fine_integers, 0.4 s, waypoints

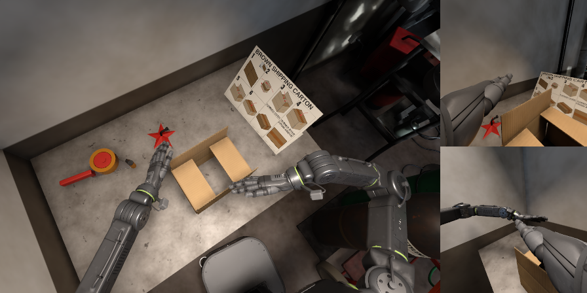R 373 -42 1166, -48 59 -65, 74 67 7, 23, tips 46 87 62, 22 118 85, 3 129 85, -15 122 81, -33 103 72. L 589 123 1079, 5 -73 -68, -96 14 -23, 25, tips 47 -87 63, 23 -120 81, 4 -129 85, -15 -121 82, -33 -103 71. Base. Camera 380 130 1821, 28 -22 -94, -42 -91 8
37314,-4173,116579,-9087,-21447,-5101,2335,4629,8743,6194,2187,11798,8466,339,12878,8542,-1485,12244,8140,-3335,10277,7153,58933,12333,107892,15579,-19935,9167,2472,4668,-8724,6260,2258,-12035,8130,356,-12877,8549,-1479,-12148,8185,-3332,-10348,7127,0,0,0

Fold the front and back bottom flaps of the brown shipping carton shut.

37077,-4067,108455,-8124,-25434,-3744,2327,4633,8740,6196,2197,11859,8303,349,12949,8486,-1488,12346,8062,-3335,10278,7150,58965,12542,105900,13619,-23367,4982,2533,4695,-8768,6289,2261,-11992,8178,352,-12957,8460,-1506,-12138,8159,-3330,-10346,7129,1,-2,-5
